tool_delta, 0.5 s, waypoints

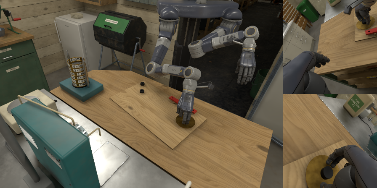R 253 678 683, 0 100 0, -29 0 -96, 43, tips 15 17 124, 23 76 125, 7 76 125, -10 40 66, -21 39 59. L 561 525 869, 0 100 0, 27 0 96, 96, tips 15 12 123, 21 -106 124, 4 -106 125, -13 -107 122, -28 -104 102. Base. Camera 1593, 1 61 79, 100 -2 0

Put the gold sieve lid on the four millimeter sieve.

R500500500500500500484t500507500i500492500m500490500r500500500l500500499 L500500500 B500500500
